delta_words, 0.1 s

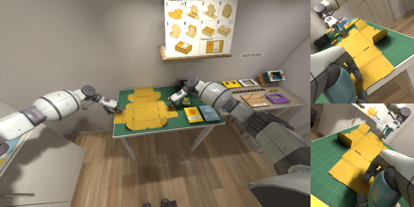R 156 679 555, -10 99 -3, -97 -10 -23, 16, tips 24 32 133, 26 84 135, 8 54 93. L -313 680 490, 10 99 0, -99 10 -5, 16, tips 24 -33 133, 26 -83 135, 8 -54 93. Base. Head -9 49. Camera 687, 0 75 66, 100 0 0

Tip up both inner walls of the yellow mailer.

R left 1 down 12 tipaway 0 open 1t500500500i500500500m500500500 L right 2 down 11 away 1 tipaway 0 open 1t500500501i500500500m500500500 B500500500 E500500
